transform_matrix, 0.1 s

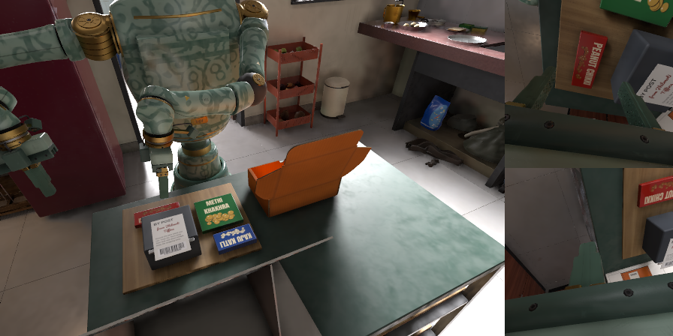R 406 -416 993, 20 13 -97, 0 99 14, 0. L 426 -173 943, -1 -16 -99, 100 -4 0, 84. Base. Camera 1028 -165 1412, -73 30 -61, 39 92 -2
right matrix: -0.981 0.002 0.195 0.406 0.028 0.991 0.133 -0.416 -0.193 0.136 -0.972 0.993; gripper: 0.000
left matrix: 0.034 0.999 -0.008 0.426 0.986 -0.035 -0.161 -0.173 -0.161 -0.002 -0.987 0.943; gripper: 0.084
base: 0.000 0.000 0.000

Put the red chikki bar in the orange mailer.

right matrix: -0.981 0.002 0.195 0.406 0.028 0.991 0.133 -0.415 -0.193 0.136 -0.972 0.993
left matrix: 0.043 0.999 -0.010 0.425 0.986 -0.044 -0.161 -0.174 -0.161 -0.003 -0.987 0.921; gripper: 0.065
